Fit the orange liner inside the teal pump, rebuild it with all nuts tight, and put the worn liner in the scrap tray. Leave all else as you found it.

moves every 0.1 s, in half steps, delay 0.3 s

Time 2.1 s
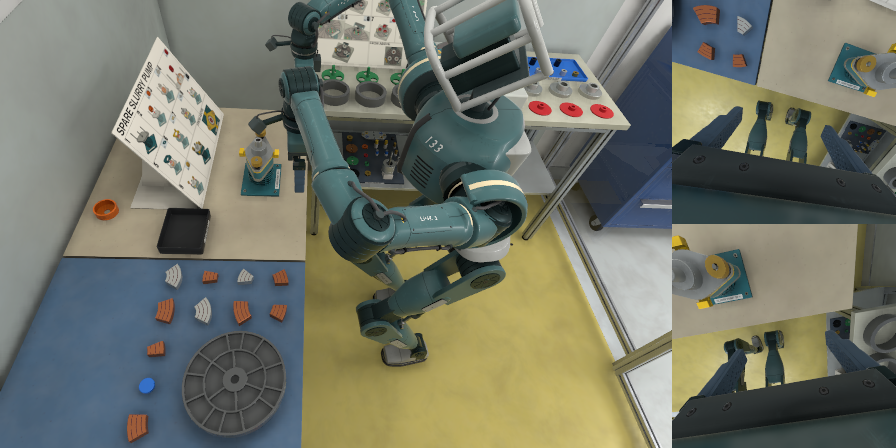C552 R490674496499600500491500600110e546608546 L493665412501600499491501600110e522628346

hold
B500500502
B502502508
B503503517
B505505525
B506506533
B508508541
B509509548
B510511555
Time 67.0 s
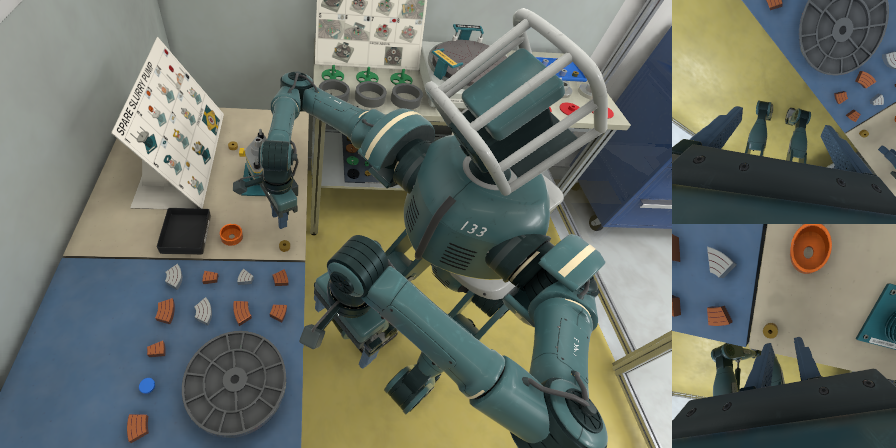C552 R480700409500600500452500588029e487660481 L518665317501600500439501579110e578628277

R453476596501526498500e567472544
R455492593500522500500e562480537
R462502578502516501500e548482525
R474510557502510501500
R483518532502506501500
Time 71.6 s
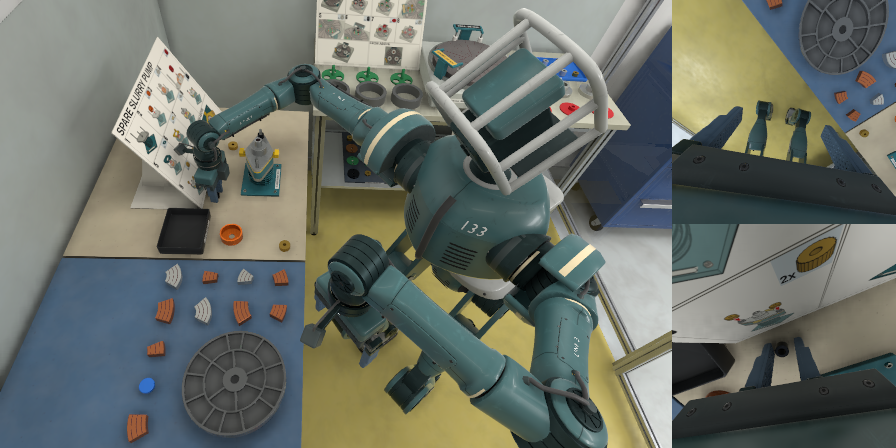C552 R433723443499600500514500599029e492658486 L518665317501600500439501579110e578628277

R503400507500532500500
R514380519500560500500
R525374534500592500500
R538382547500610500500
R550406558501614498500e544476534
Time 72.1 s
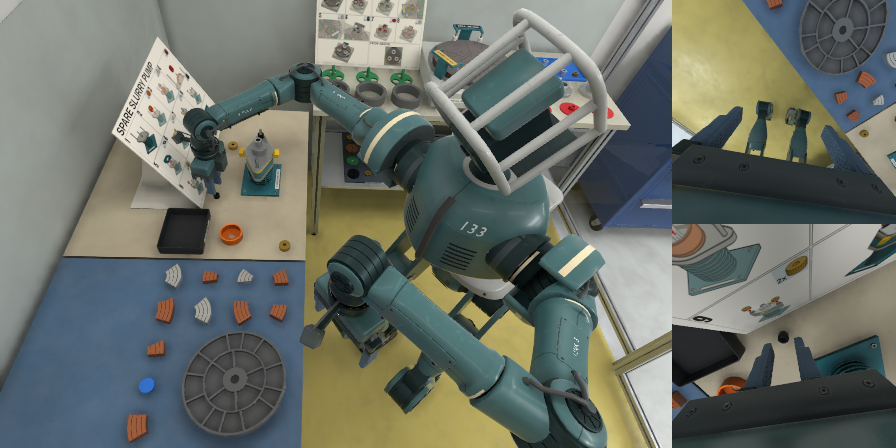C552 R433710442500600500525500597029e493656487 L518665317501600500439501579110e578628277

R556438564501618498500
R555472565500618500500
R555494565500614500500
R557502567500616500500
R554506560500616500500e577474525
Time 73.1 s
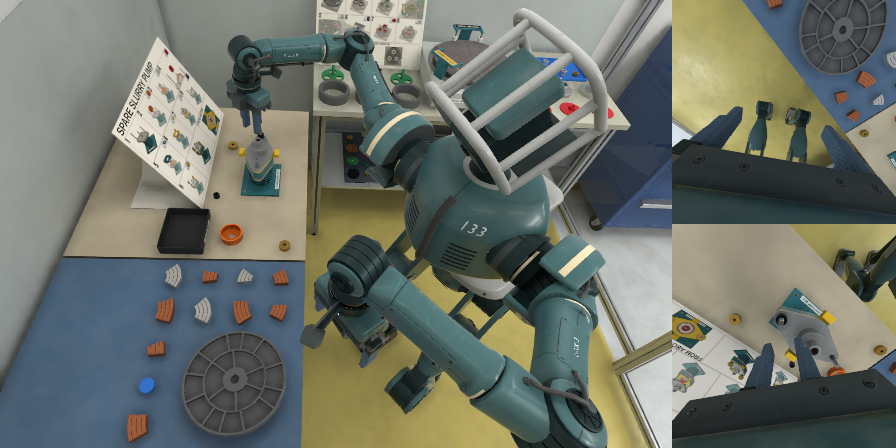C552 R459684472499600500573501432029e526640503 L518665317501600500439501579110e578628277

hold
hold
hold
R501512498
R503526499
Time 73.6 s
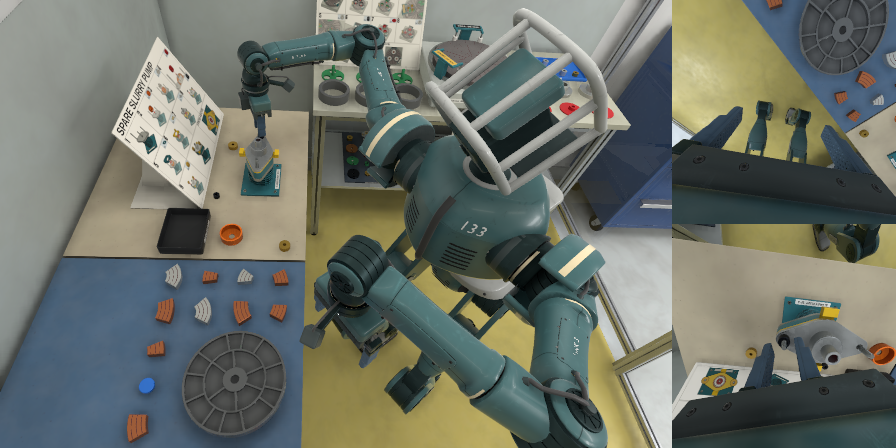C552 R462689476500600500536500407029e531637504 L518665317501600500439501579110e578628277

R502526501
R500518500499500502471e503508502
R500508500
R500502500500500500500
R500500500
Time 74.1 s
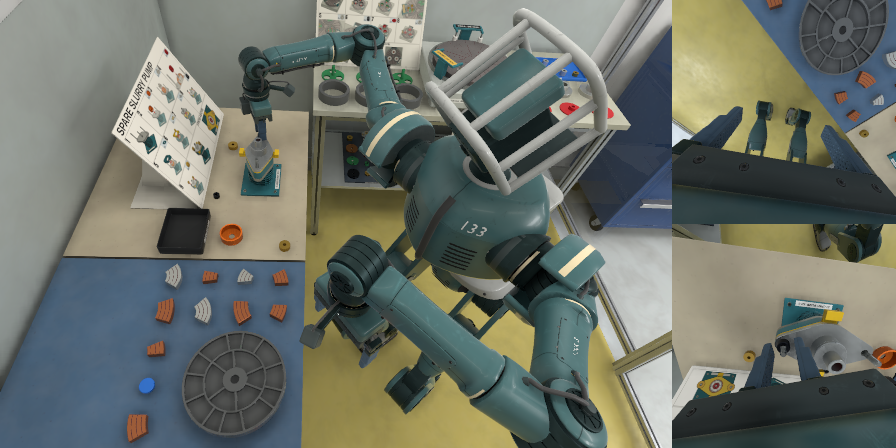C552 R462693476501600500537500407029e531637504 L518665317501600500439501579110e578628277

hold
hold
R500498500
R500486500
R500470500
R500450500
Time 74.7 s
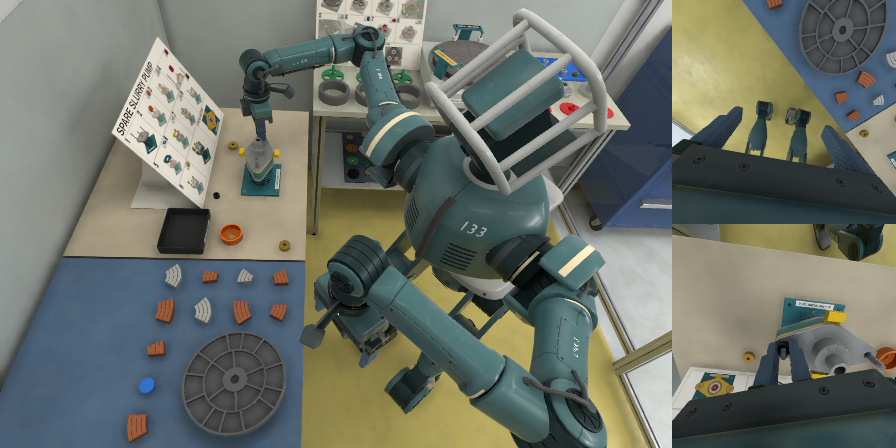C552 R462694476500600500537500407015e531638504 L518665317501600500439501579110e578628277

R497440501500498500500
R486458503500492500500
R468486508500484500500
R441518513500470500500
R417546517500456500500
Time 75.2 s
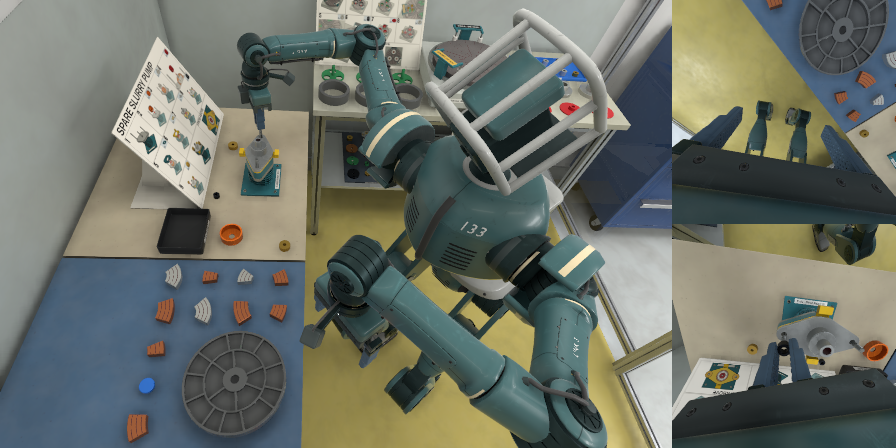C552 R462683476500600500538500408015e531637504 L518665317501600500439501579110e578628277

R403578519500450500500
R406598519502450501500
R430604515502462501500
R455598511501474503500
R477584506
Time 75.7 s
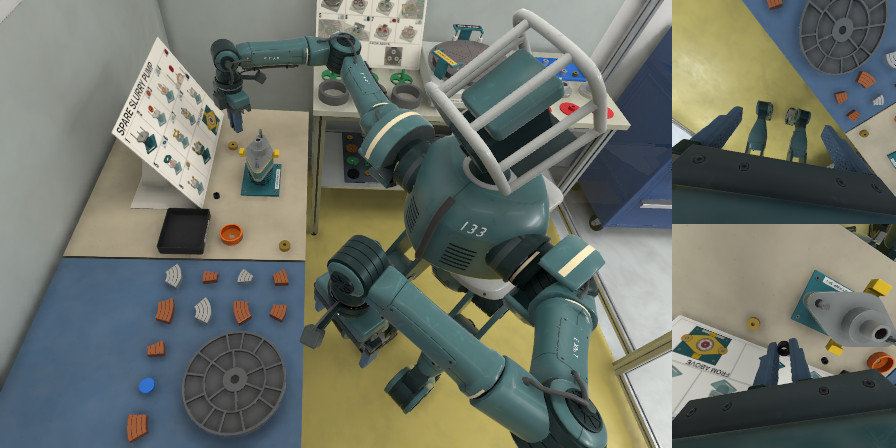C552 R443694480501600499567499426015e516642500 L518665317501600500439501579110e578628277

R493572503501496503500
R502558501
R501546498500500500500
R501530498
R500518500
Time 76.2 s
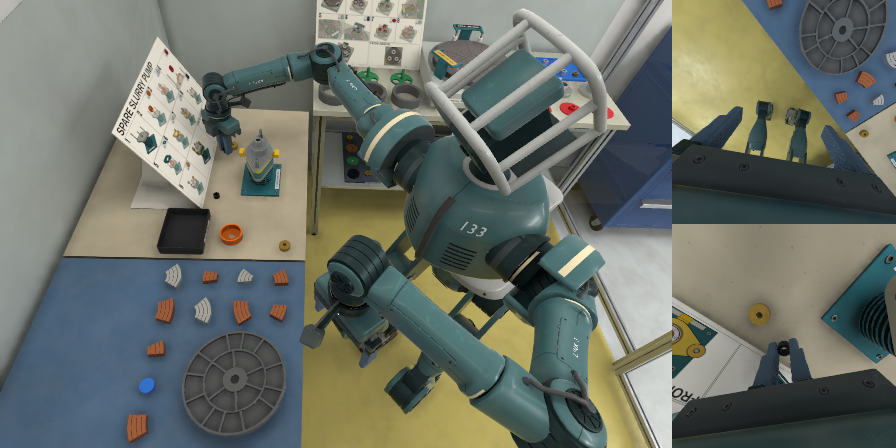C552 R434717482500600500579500438015e506647496 L518665317501600500439501579110e578628277

hold
hold
hold
R500506500500500500513
hold
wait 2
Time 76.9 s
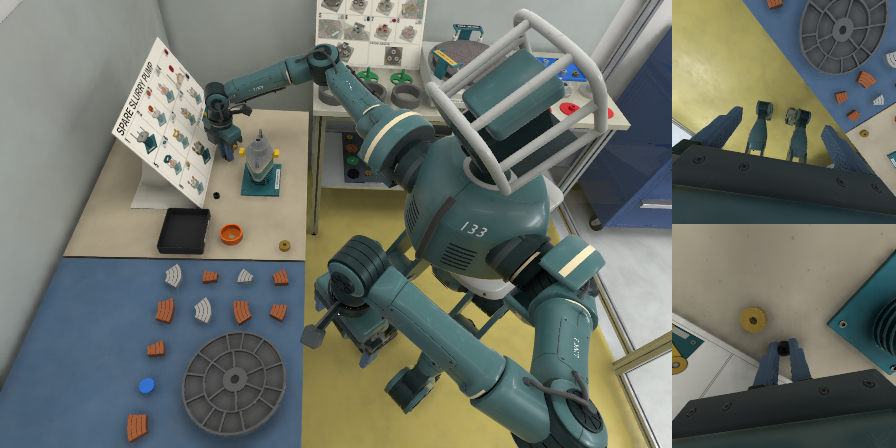C552 R434722482500600500578500438015e505648495 L518665317501600500439501579110e578628277

hold
hold
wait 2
R501494503
R501480503
R500452500500500500525e510502507
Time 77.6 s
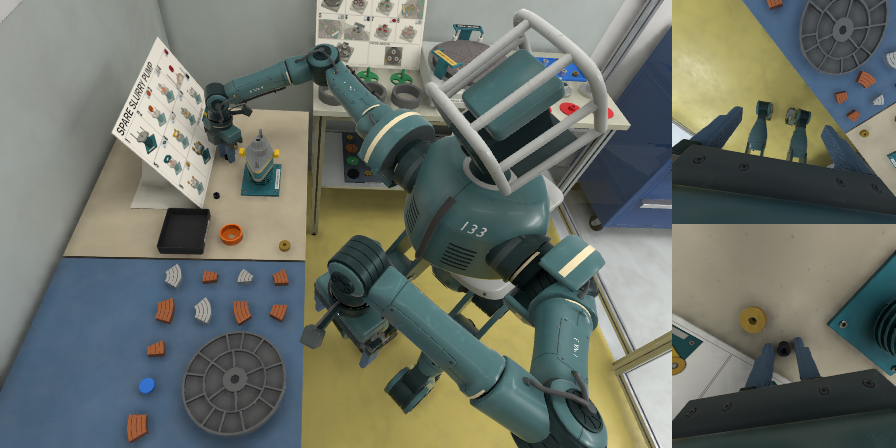C552 R434723482499600500578500438028e505648495 L518665317501600500439501579110e578628277

R498422499
R507402493500494500500
R523396484501484498500
R543392468501470498500
R563392453500456500500
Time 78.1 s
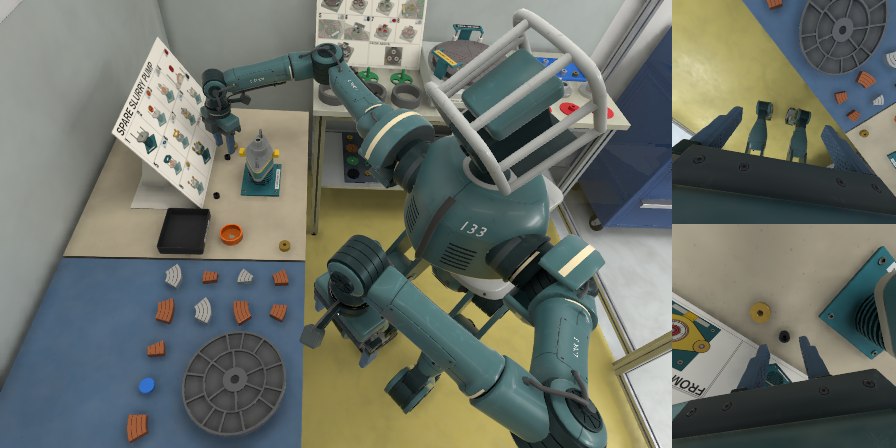C552 R434710482500600500579500438046e507648497 L518665317501600500439501579110e578628277

R579400442498446499500
R587414438498442499500
R580442441499446497500e535474509
R569478450499452497500e535464504
R548514465499466497500e530476506
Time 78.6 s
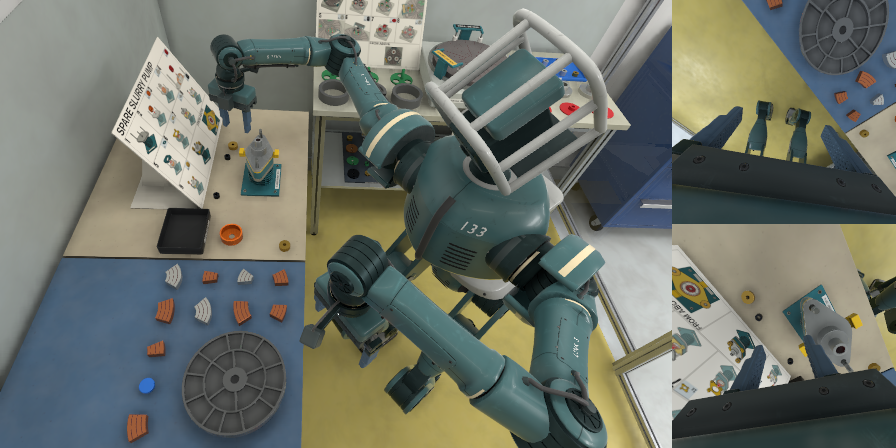C552 R450682470499600500596501471053e516643500 L518665317501600500439501579110e578628277

R525546481498482499500
R508554491
R502544497
R502524501
R502510501
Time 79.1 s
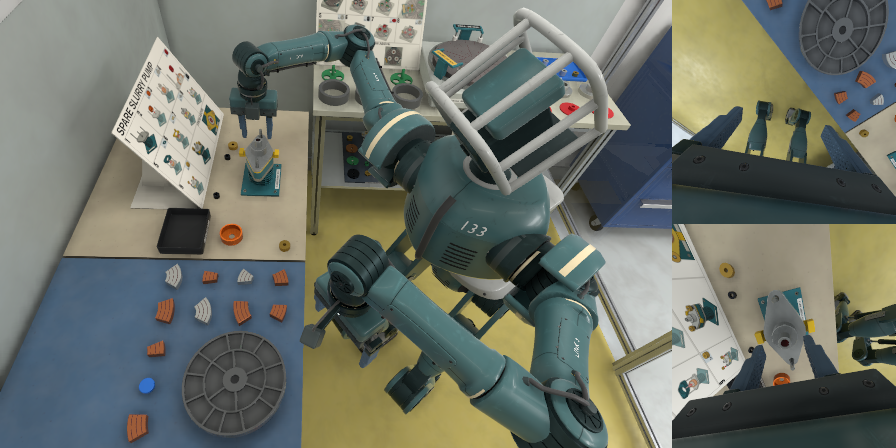C552 R463683461500600501600500502053e524637502 L518665317501600500439501579110e578628277

R500502500
hold
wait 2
R498516499
R498530499
R500530500
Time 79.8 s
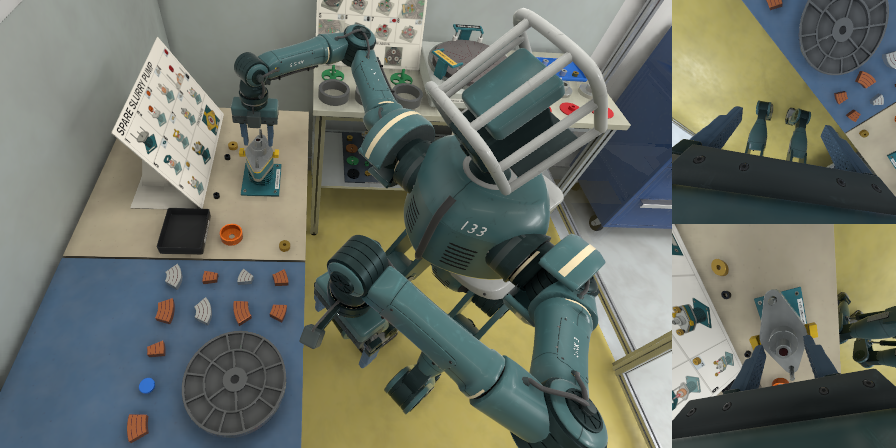C552 R463687461500600500600500502053e525637502 L518665317501600500439501579110e578628277

R502522501500500500460
R502512501500500500460
R500504500500500500460
R500500500500500500460
R500500500500500500490
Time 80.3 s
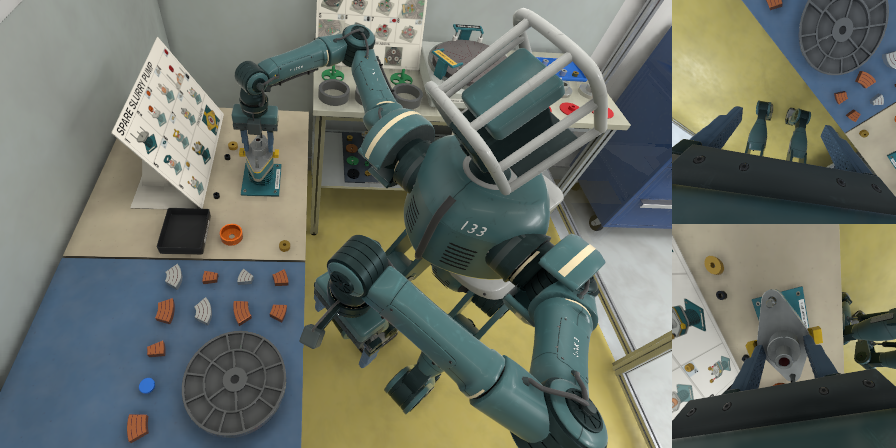C552 R463693461500600500600500502053e525637502 L518665317501600500439501579110e578628277

R500500500500500500490
R500496500500500500490
R500478500
R500456500
R498436499
R500430493
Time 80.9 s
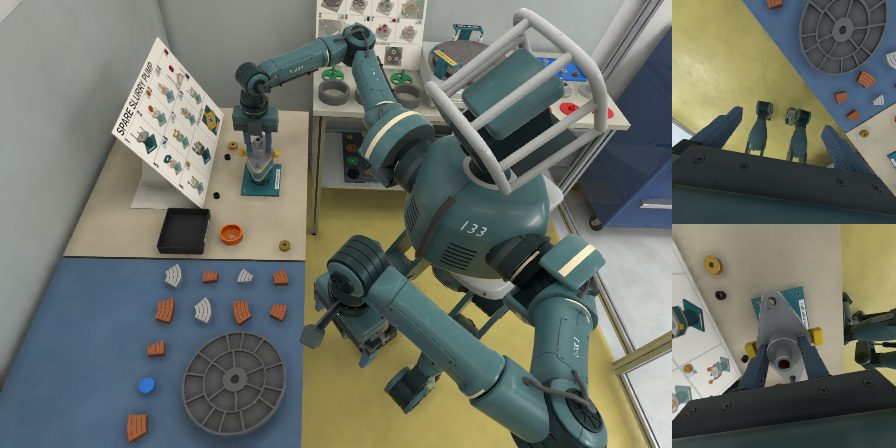C552 R463693461500600500600500502041e525637502 L517665317501600500439501579110e578628277

R508454467500504500500e477508494
R519484436500510500500e465514491
R527498402500518500500
R532504384500524500500
R534530376500526500500
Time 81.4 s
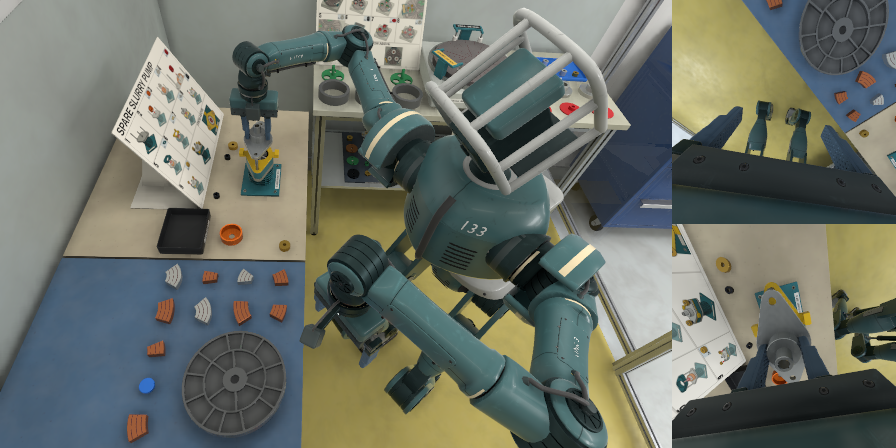C552 R464679456500600500600500500041e523637502 L518665317501600500439501579110e578628277

R532562384498522499500
R526596411498516499500
R515616445498510499500
R509616475
R504600493
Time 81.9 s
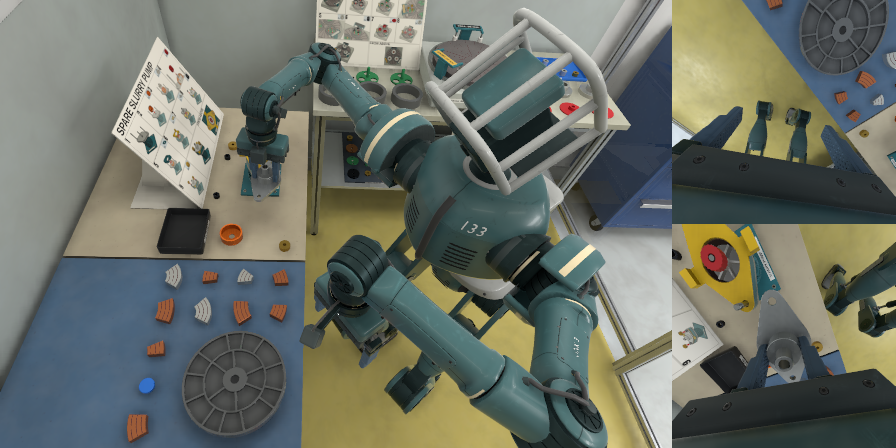C552 R472689425500600501598500480041e503646494 L517665317501600500439501579110e578628277

R500582500
R499564502
R501542503
R502526501
R500512500
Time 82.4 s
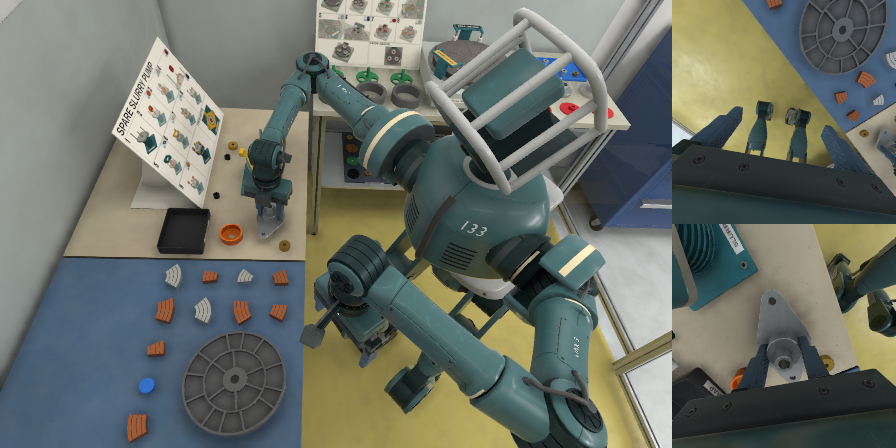C552 R473716420501600500597500477041e497651491 L518665317501600500439501579110e578628277

hold
hold
R500506500500500500512
hold
hold
hold
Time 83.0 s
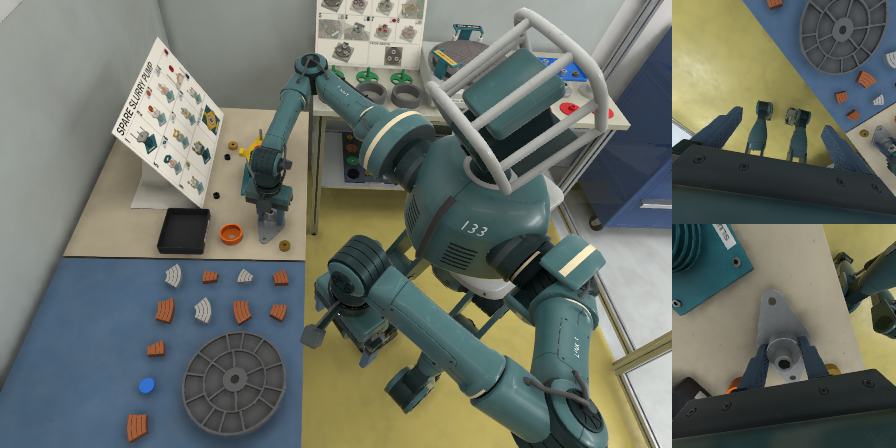C552 R473720421500600500597500477041e497652490 L518665317501600500439501579110e578628277

R499490502
R499470502
R498436499500500500479
R499402502500502500500
R499388519500520500500
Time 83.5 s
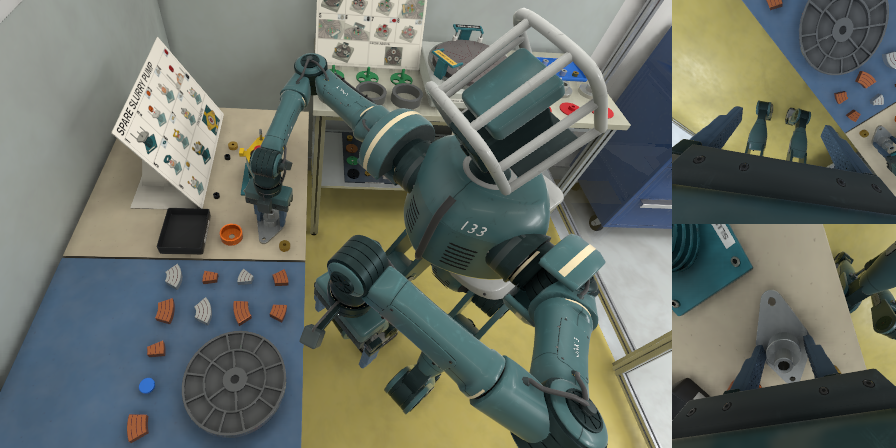C552 R473720421500600501597500477053e497652490 L518665317501600500439501579110e578628277

R502396544500550500500e544466527
R502422576501576498500e577444539
R502460605501594498500e609424542
R502486624501602498500e629424538
R503498625500602500500e621442523
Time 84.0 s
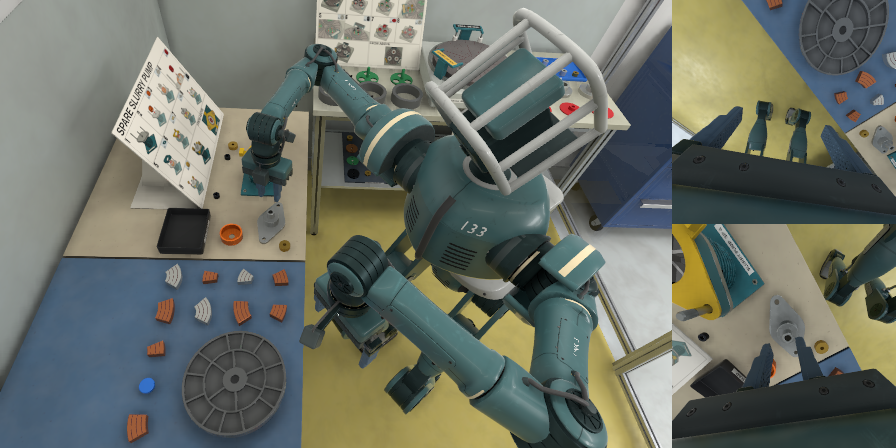C552 R473696425500600500592500460032e503646494 L518665317501600500439501579110e578628277

R504502609502594501500
R502506576502576501500
R501508546501552498500
R499504519501524498500
hold
